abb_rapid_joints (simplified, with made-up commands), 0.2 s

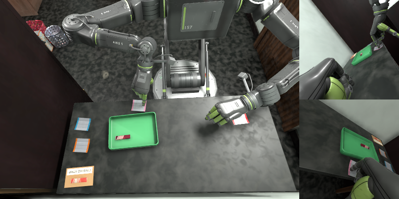R joints 102 67 -103 143 57 -88 98, 368 -242 795, -4 3 -100, 94 -34 -5, 64, tips 15 -8 124, 13 97 126, 6 44 75, -10 40 66, -21 39 60. L joints 63 43 -70 101 110 -27 -40, 501 4 818, 20 -56 -80, -26 76 -60, 0, tips 21 -44 80, 18 -48 125, 6 -43 74, -10 -40 67, -22 -39 60. Torso joints 238. Base. Camera 754 -172 1512, -45 -8 -89, 0 100 -9
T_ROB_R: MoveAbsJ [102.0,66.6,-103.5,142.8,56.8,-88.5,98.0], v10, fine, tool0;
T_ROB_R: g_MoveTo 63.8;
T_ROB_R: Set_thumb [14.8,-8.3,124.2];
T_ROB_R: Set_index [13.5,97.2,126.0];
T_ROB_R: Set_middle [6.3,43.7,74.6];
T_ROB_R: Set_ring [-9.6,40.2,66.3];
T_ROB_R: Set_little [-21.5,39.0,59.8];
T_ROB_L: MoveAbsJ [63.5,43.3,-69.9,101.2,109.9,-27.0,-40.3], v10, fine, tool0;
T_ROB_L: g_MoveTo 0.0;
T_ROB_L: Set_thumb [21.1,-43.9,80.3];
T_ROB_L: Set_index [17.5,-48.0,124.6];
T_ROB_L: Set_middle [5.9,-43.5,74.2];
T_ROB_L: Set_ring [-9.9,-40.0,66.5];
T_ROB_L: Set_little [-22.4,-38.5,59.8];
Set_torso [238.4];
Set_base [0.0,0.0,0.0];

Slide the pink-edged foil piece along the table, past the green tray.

T_ROB_R: MoveAbsJ [101.0,62.4,-102.9,142.4,58.2,-89.6,101.2], v100, fine, tool0;
T_ROB_R: g_MoveTo 59.6;
T_ROB_R: Set_thumb [14.5,-8.2,124.3];
T_ROB_R: Set_index [17.5,90.2,128.0];
T_ROB_R: Set_middle [6.3,43.8,74.7];
T_ROB_R: Set_ring [-9.7,40.2,66.4];
T_ROB_R: Set_little [-21.3,39.0,59.9];
T_ROB_L: MoveAbsJ [63.5,43.2,-69.8,101.2,110.0,-27.1,-40.3], v10, fine, tool0;
T_ROB_L: Set_thumb [21.0,-44.5,80.2];
T_ROB_L: Set_index [17.6,-47.6,124.8];
T_ROB_L: Set_middle [5.9,-43.5,74.1];
T_ROB_L: Set_ring [-9.9,-40.0,66.4];
T_ROB_L: Set_little [-22.4,-38.6,59.7];
